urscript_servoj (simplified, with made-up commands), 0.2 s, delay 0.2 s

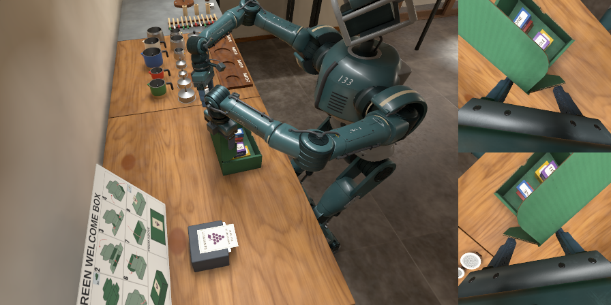R joints 115 47 -114 88 -61 81 -113, 495 -236 976, -6 22 -97, 54 83 15, 80. L joints 97 14 -88 72 106 -87 83, 507 -5 975, -9 -22 -97, -41 90 -16, 80. Torso joints 337. Base. Camera 692 709 1685, -19 -66 -73, -95 30 -2
right: servoj([2.0048, 0.8264, -1.9965, 1.5395, -1.0609, 1.4090, -1.9683])
right: rq_move(69)
left: servoj([1.6865, 0.2451, -1.5387, 1.2622, 1.8533, -1.5198, 1.4456])
left: rq_move(69)
set_torso([0.337])
set_base([0.000, 0.000, 0.0000])

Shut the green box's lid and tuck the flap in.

right: servoj([2.0363, 0.8081, -2.0229, 1.6801, -1.0946, 1.3017, -1.8494])
left: servoj([1.6980, 0.2111, -1.5682, 1.3628, 1.8166, -1.4367, 1.5649])
set_base([0.000, 0.000, 0.0004])
